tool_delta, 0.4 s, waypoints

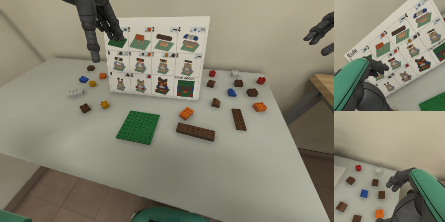R 338 126 290, -40 91 9, 36 7 93, 63, tips 15 8 124, 24 87 126, 6 86 125, -10 40 66, -22 39 60. L -146 112 309, 0 100 0, -18 0 -98, 96, tips 15 12 123, 21 -106 124, 4 -106 125, -13 -107 122, -28 -104 102. Base. Head 11 33. Camera 381, -4 76 64, 100 6 0

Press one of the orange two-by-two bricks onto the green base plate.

R500506514509548530491t500503500i500495500m500497500r500500501l501500500 L500500500
